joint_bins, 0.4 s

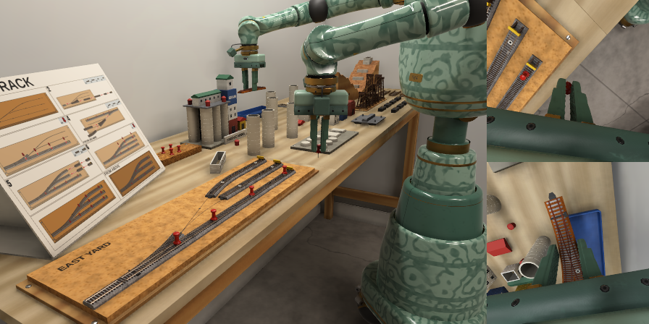R joints 79 45 -87 58 -122 93 -55, 557 -403 110, 0 1 -100, 64 -77 -1, 29. L joints 76 29 -90 55 -123 88 -109, 578 272 68, 0 0 -100, -94 34 0, 9. Torso joints 426. Base. Camera 937 1068 318, -22 -92 -31, -97 24 -3

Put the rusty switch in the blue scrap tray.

109 111 133 82 138 105 111 1 128 128 128 128 128 128 128 1 128 128 128 128
